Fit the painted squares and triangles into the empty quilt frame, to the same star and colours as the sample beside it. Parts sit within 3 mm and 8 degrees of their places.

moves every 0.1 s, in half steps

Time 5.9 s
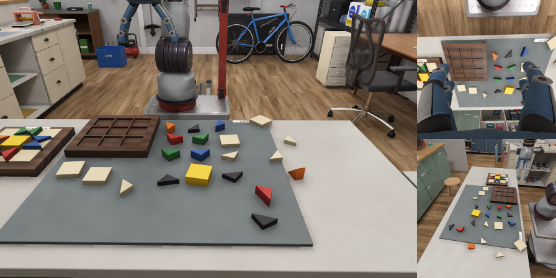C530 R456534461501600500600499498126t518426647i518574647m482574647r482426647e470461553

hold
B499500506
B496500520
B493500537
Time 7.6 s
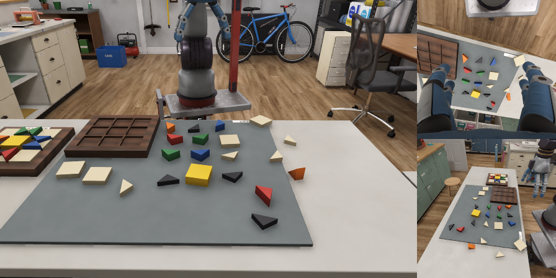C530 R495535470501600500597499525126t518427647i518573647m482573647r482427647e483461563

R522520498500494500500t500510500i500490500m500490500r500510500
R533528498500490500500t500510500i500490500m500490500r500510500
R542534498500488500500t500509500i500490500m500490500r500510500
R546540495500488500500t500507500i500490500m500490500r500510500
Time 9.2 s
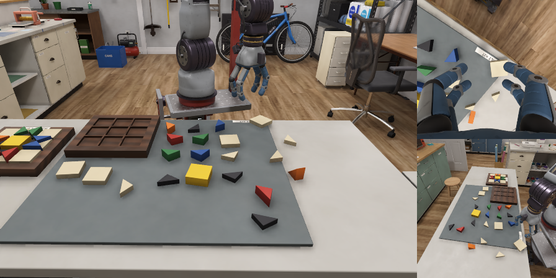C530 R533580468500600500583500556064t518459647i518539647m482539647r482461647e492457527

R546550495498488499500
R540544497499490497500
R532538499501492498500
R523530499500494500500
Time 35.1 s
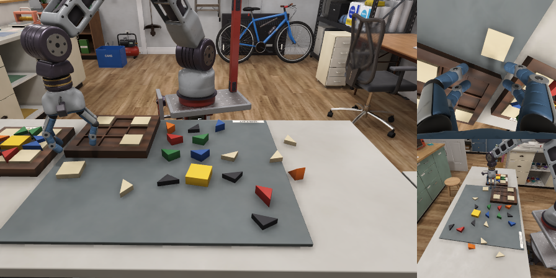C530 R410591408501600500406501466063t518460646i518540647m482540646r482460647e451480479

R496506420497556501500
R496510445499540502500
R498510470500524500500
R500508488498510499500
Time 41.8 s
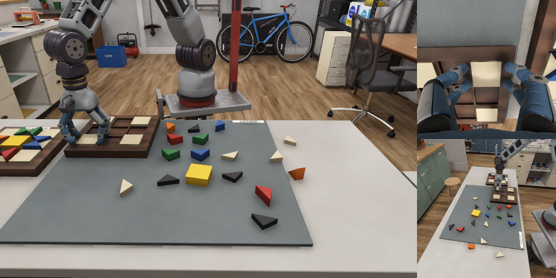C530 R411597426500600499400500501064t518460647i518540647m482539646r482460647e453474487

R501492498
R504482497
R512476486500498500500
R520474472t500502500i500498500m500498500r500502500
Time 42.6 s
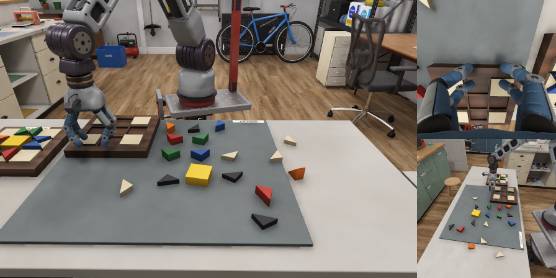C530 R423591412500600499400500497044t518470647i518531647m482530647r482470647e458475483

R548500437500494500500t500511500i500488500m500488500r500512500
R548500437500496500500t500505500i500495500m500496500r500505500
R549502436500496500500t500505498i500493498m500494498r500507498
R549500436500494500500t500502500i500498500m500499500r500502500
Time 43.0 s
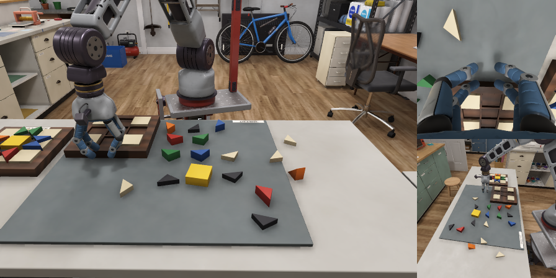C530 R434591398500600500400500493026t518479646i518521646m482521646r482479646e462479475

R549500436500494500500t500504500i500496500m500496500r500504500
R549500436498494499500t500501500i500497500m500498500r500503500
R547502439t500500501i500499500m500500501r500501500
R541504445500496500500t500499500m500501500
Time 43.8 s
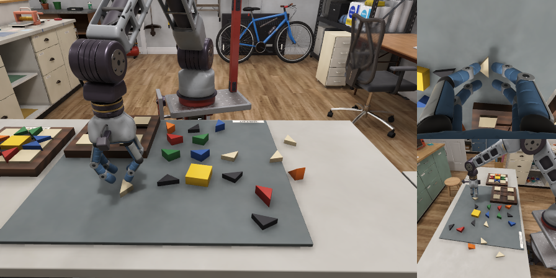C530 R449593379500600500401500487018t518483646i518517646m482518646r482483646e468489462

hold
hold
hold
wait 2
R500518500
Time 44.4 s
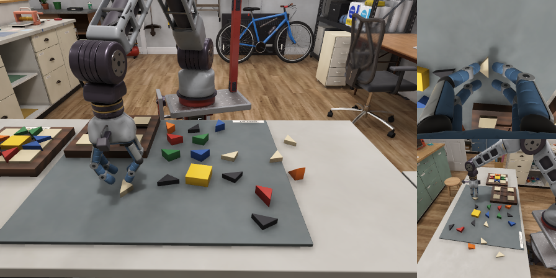C530 R449594379500600500401500487020t518482647i518518647m482518646r482482647e468489461

R500534500
R500538500499500497500
R500530500
R500522500
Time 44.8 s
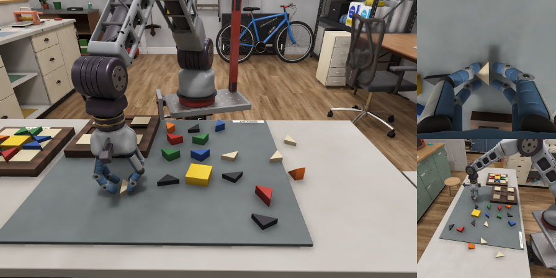C530 R449601379501600500401501488020t518482647i518518647m482518646r482482647e467491459

R500512500
R500504500
hold
Rt500504500i500496500m500498501r500504500
Rt500506500i500494500m500496501r500505500
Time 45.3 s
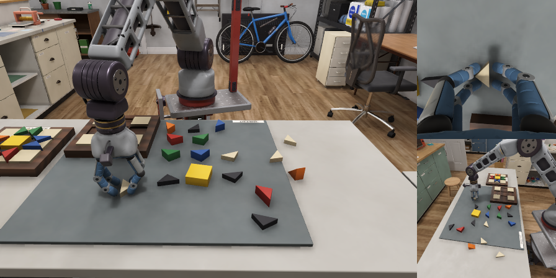C530 R449602379501600499401501487019t518483647i518518647m482517646r482483647e467492459

Rt500506500m500496500r500506500
Rt500506500i500494500m500494500r500506500
Rt500506500i500494500m500494500r500506500
Rt500502499i500497499m500497499r500503499
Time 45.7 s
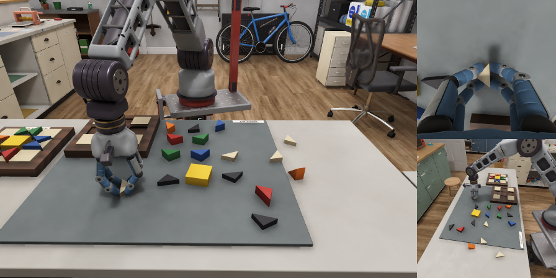C530 R449602379501600499401501487008t518489648i518513648m482514648r482488648e467492459

Rt500505497i500492496m500492496r500508496
R500502500t500508495i500487493m500487493r500513493
Rt500510495i500486493m500486493r500514493
Ri500487494m500488495r500513494
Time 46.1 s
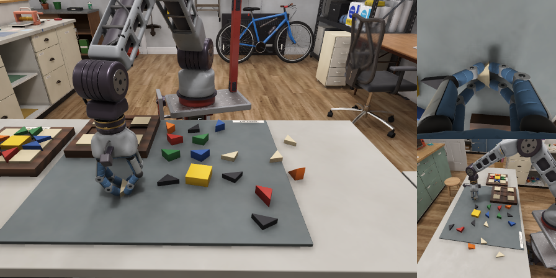C530 R449602379501600499401501487005t519490646i518511646m482512646r482489646e467492459

hold
Rt499508497
hold
R498494504500496500500
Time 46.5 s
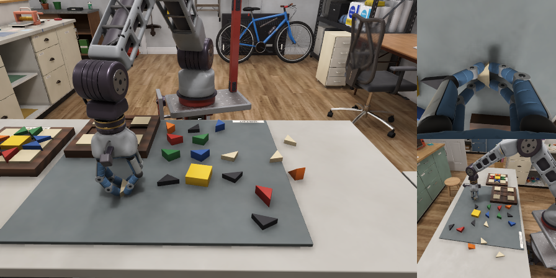C530 R449602379501600499401501487005t519490646i518511646m482512646r482489646e467492459

R495482509500490500500
R487468527500474500500
R474456552501452498500
R463452571499432497500
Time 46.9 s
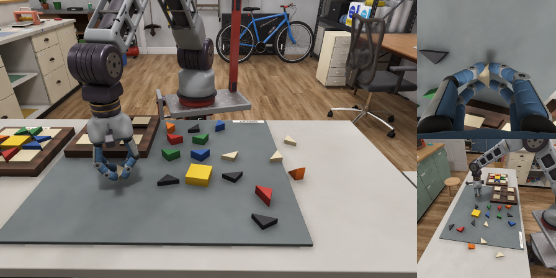C530 R445595387502600499408501461005t519490646i518511646m482512646r482489646e466486464

R458460582497420496500
R456474588497414496500
R456490590499412497500
R457498586499414497500
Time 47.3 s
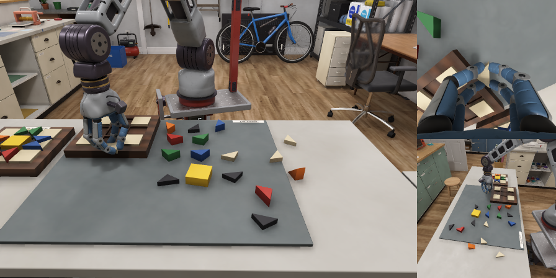C530 R435590406504600499449501414005t519490646i518511646m482512646r482489646e463477478

R458500582497418496500
R464502569497430496500
R473506554498448499500
R484508533500466500500
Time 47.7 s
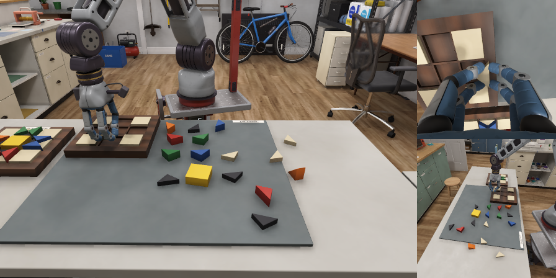C530 R428591420506600499493499400005t519490646i518511646m482511646r482489646e460472487

R491508516500484500500
R497506505500494500500
hold
hold
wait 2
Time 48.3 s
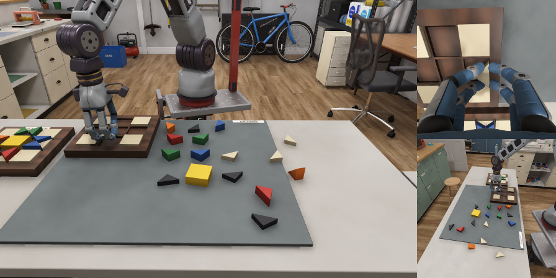C530 R427592421506600499498499400005t519490646i518511646m482512646r482489646e459472487

Ri501488495m501489496r501513495
Ri501488495m501489496r501513495
Ri501488495m501489496r501513495
Ri501488495m501489496r501513495
R500506500t498508496i501488495m501489495r501513494
R500518500503502499500i501488495m501489495r501513494
R500524500i501488495m501489495r501513494
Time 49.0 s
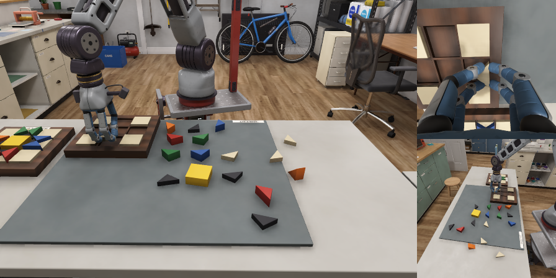C530 R427594421507600500497500400005t519490646i518511646m482512646r482490646e459473486

R500520500i502487495m502489496r502513495
R500510500i502487495m502489496r502512495
R498504499499500502500i502487495m502489496r502512495
R498502499500500504500i502487494m502488495r502513494
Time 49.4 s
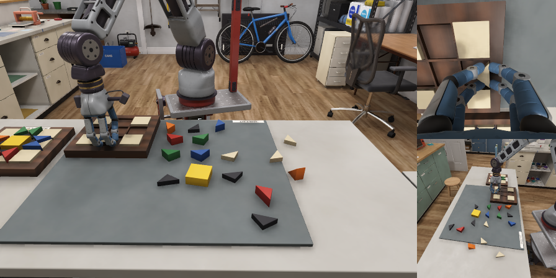C530 R427596421506600500497500400005t519490646i518511646m482512646r482490646e458474485

R501502498500500509500i502487494m502488495r502513494
R504502497500500509500i502487494m502488495r502512494
Ri502487494m502488495r502512494
Rt499504499i501494498m501494498r501506498
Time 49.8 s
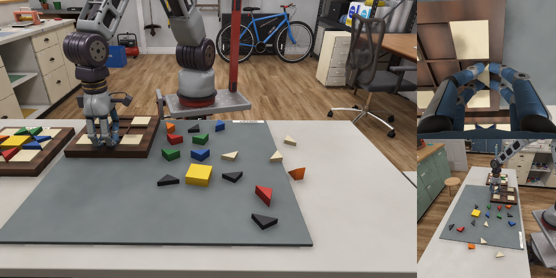C530 R427597420501600500497500400005t519490646i518511646m482512646r482490646e459474485

Rt500501500i500500501m500500501r500500501
Rt500499500i500501500m500501500
Rr500500499
R501500498t500499499i500500499m500501499r500500499
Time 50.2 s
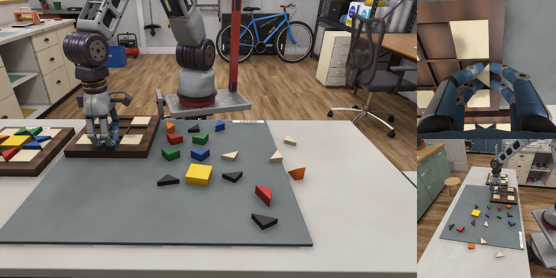C530 R427597420501600500497500400009t519488647i518513647m482513647r482488647e459473485

Ri500501499r500499499
Rt500495500i500505500m500505500r500495500
Rt499494500i500505500r500494500
hold
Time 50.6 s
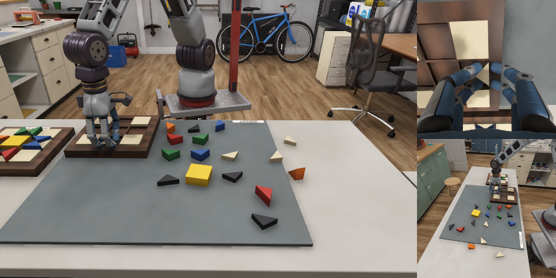C530 R427597420501600500497500400017t519484646i518516646m482517646r482484646e459474485

Rm500501500r500498500
hold
hold
R500492500
R504482497
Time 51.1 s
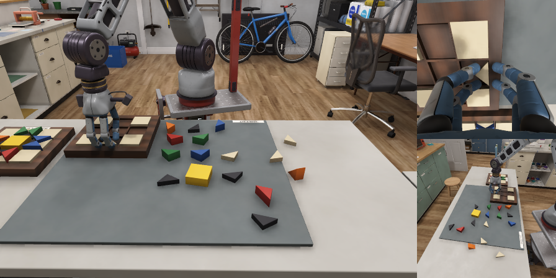C530 R427595420501600500497500400020t518482646i518518646m482518646r482482647e460473485

R519476485500498500500
R537476470502494501500
R560484453502492501500
R578492440500490500500
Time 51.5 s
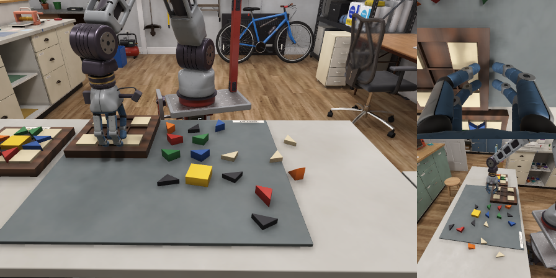C530 R437591413501600501501501400021t518482646i518518646m482518646r482482647e464473484

R587498433498488499500
R588500432498486499500
R588502432500488500500
R588502432500488500500
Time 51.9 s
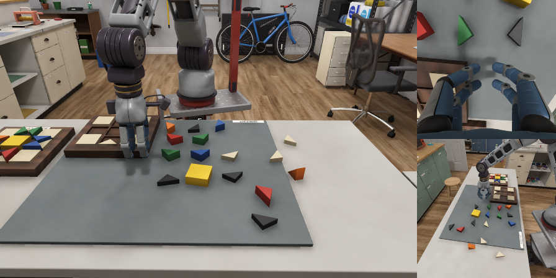C530 R457591398500600501511501401021t518482646i518518646m482518646r482482647e472476476

R584500434498488499500
R578502440498488499500
R562508454498490499500
R543510467498494499500
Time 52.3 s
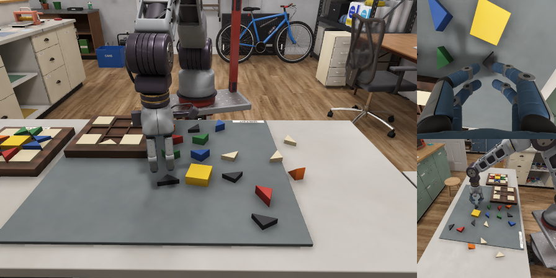C530 R472592387501600500519500402021t518482646i518518646m482518646r482482647e479481468

R521510482
R509508491
hold
hold
hold
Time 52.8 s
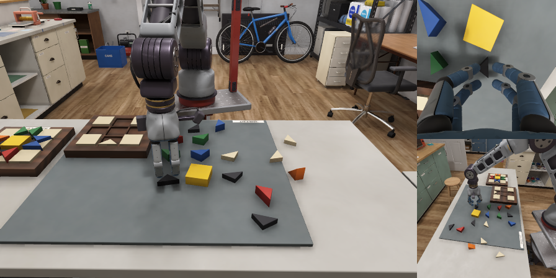C530 R474593385501600500519499402021t518482646i518518646m482518646r482482647e480483466

hold
hold
R499518502500498500500
R499534502
R500538500500498500500
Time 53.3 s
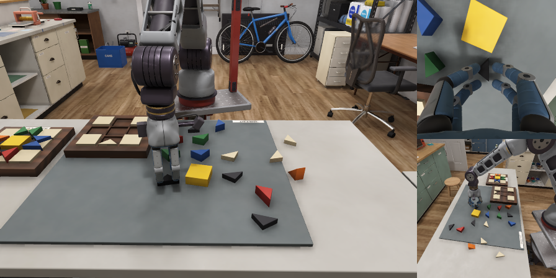C530 R474598385501600500520500402021t518482646i518518646m482518646r482482647e480484465

R500530500499498502500
R502522501
R502512501
hold
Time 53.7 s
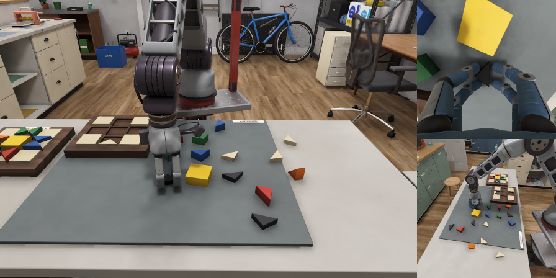C530 R474602385500600499521499402021t518482646i518518646m482518646r482482647e480486463

hold
Ri500499500m500499500r500502500
Rt500504500i500495500m500495500r500505500
hold
Ri500495500m500495500r500505500
Rt500504500i500495500m500495500r500505500
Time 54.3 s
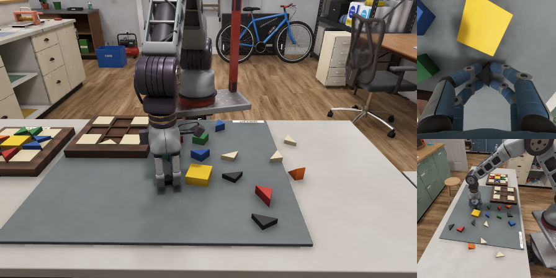C530 R474602385500600499521499402012t518485646i518514647m482514646r482486647e480486463

Ri500495500m500495500r500505500
Rt500499501i500499500m500499500r500501500
Rt500502499i500494497m500494497r500506497
R500502500t500506497i500490495m500490495r500511495
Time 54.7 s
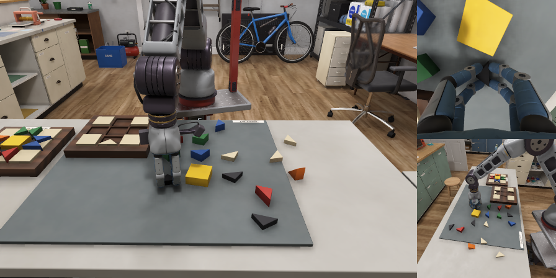C530 R474602385500600499521499402009t518486647i518511646m482512646r482488647e480486463

Rt500509496i500487494m500487494r500514494
Ri500489495
hold
hold
R500488500
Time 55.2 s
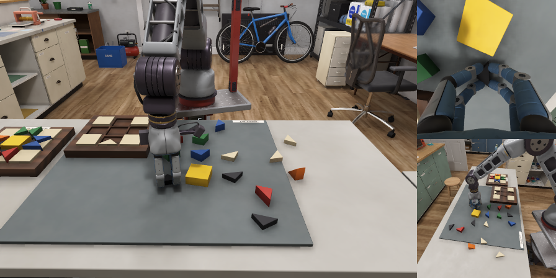C530 R474602385500600499521499402007t518487646i518510646m482511646r482489646e480486463

R499474502
R494460506
R486454517501502498500
R470456543501504498500
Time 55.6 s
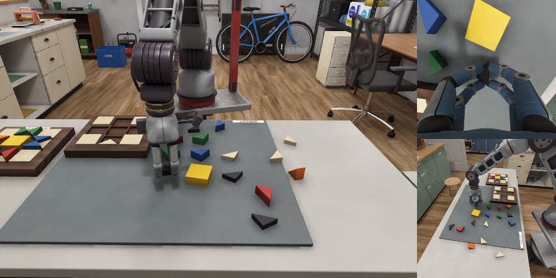C530 R473594387501600499521499402007t518487646i518510646m482511646r482489646e479482467

R455468566501506498500
R442482585501508498500
R437494595501510498500
R435498599501510498500
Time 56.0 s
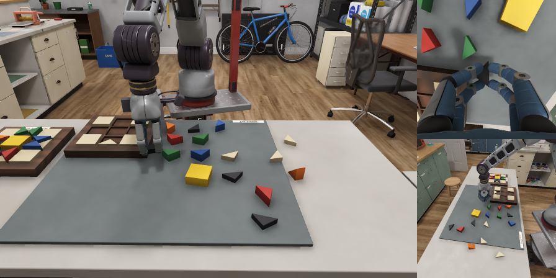C530 R461590404502600499515499401007t518487646i518510646m482511646r482489646e475473480

R434500596501510498500
R434500596501510498500
R433500598502510496500
R433500598502510496500
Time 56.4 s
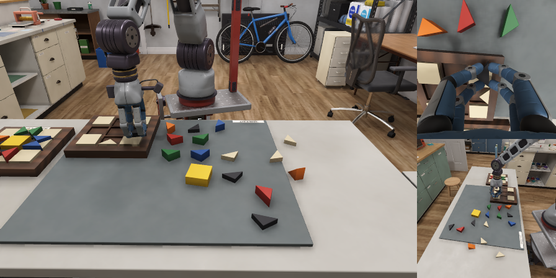C530 R446590425504600499507499400007t518487646i518510646m482511646r482489646e469467493

R434500596501510498500
R438500592501508498500
R444502586501508498500
R455504566503508499500
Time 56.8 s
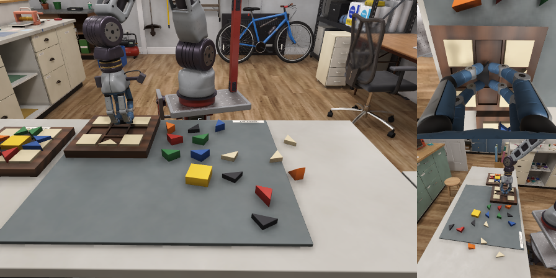C530 R432590445506600499500499400007t518487646i518510646m482511646r482489646e466464504

R468506546
R481508526502502501500
R492506511
hold
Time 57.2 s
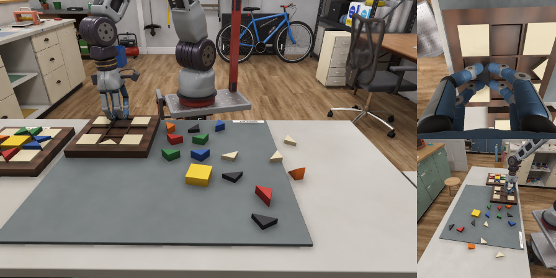C530 R427592452506600499498499400007t518487646i518510646m482511646r482489646e464463506

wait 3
Ri501490496
hold
hold
R500512500500502500500
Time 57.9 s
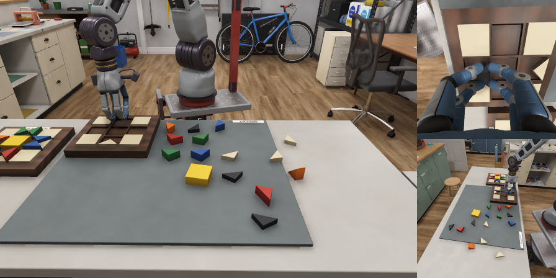C530 R427592452506600499498500400007t518488646i518510646m482511646r482489646e464463506

R500522500500504500500
R500522500
R500514500
R500508500499500502500
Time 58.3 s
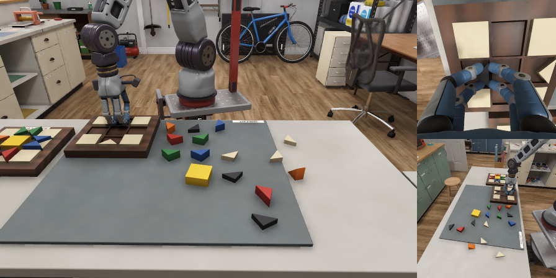C530 R427596452506600499496500400007t518488646i518510646m482511646r482489646e462465504

R498504499500500504500
R499504497499500506500
R502502496500500509500
hold
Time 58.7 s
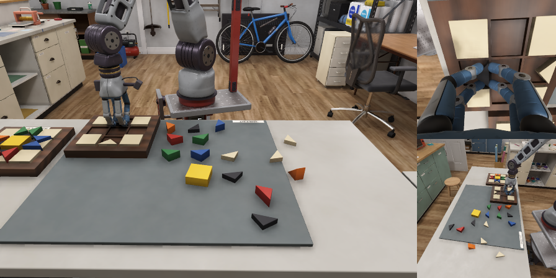C530 R427597451501600499496499400007t518487646i518510646m482511646r482489646e463464504

R503500499501500503500t500506498i501493498m501491497r501510496
Rt500502499i500498499m500497499r500504499
Rt500499500i500501500m500501500r500499500
hold
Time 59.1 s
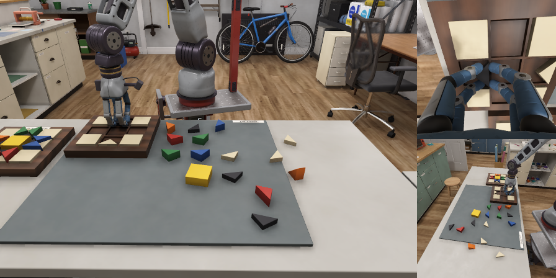C530 R427597451500600500496500400010t519486646i518512646m482512646r482488647e464464504

Rt500499500m500501500r500499500
Rt500499500i500501500r500499500
Rt500497500i500503500m500503500r500497500
Rt500497500
hold
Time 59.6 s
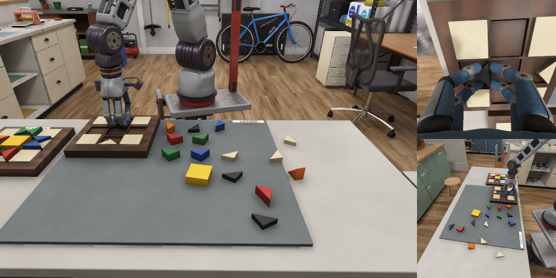C530 R427597451500600499496499400015t519483646i518514646m482515646r482485647e464464504

Ri500503500m500502500r500497500
Rm500502500
Rm500502500
Ri500502500
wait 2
R501492498
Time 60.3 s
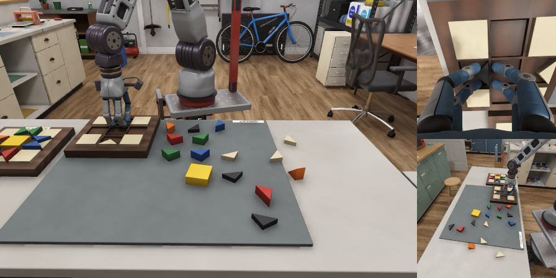C530 R427597451500600499496500400019t519483646i518518646m482518646r482482647e464464504

R505482496
R522476485
R542476468500498500500
R568482451500494500500
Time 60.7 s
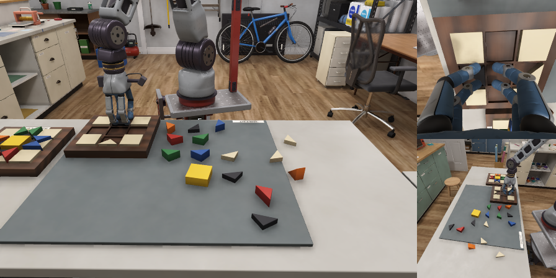C530 R432592448500600500497500400020t519483646i518518646m482518646r482482647e467463505

R587492436500492500500
R597498430500492500500
R598500428498494499500
R599500427498494499500
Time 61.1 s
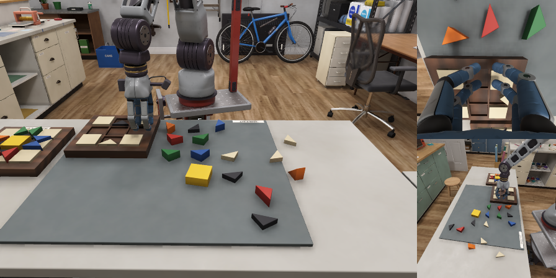C530 R453591433500600500502500400020t519483646i518518646m482518646r482482647e474464499

R601502428500492500500
R601502428500492500500
R599500427499494497500
R599500427499494497500
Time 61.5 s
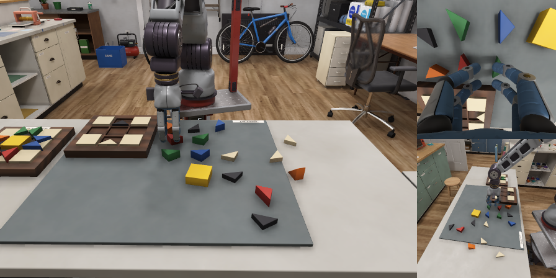C530 R475591418500600500507500400020t519483646i518518646m482518646r482482647e482467489

R600500429498492499500
R600502429498492499500
R598500428499494497500
R595502431499494497500
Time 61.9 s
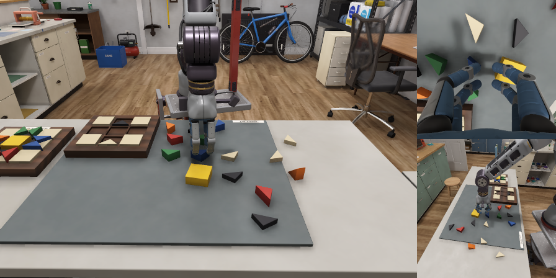C530 R497591403500600500513500401020t519483646i518518646m482518646r482482647e490473479

R587502436498494499500
R568508451500494500500
R549510465
R527510480
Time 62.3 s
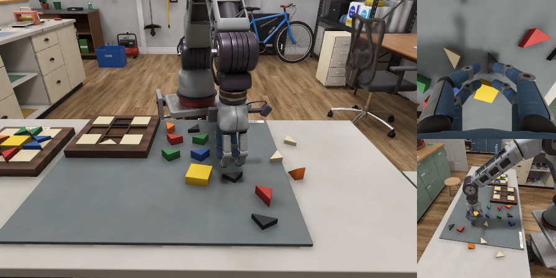C530 R513592392500600500516500401020t519483646i518518646m482518646r482482647e498480470

R511508492
hold
hold
hold
hold
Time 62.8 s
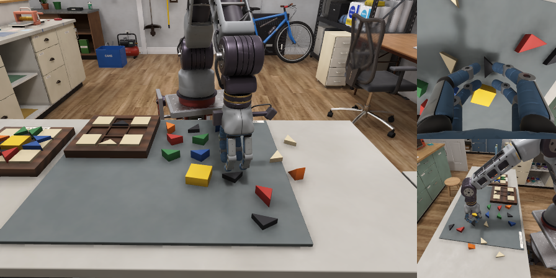C530 R514593391500600500516500401020t519483646i518518646m482518646r482482647e498481469

hold
R500516500
R500534500
R500538500
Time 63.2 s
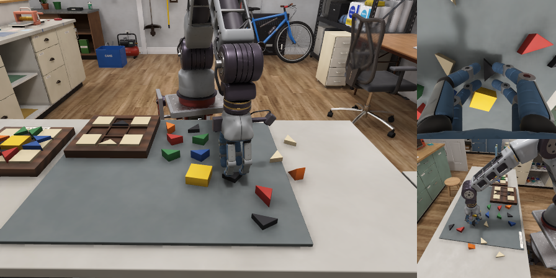C530 R514598391500600500516500401020t519483646i518518646m482518646r482482647e499482468

R499532502498500499500
R500522500
R500512500
hold
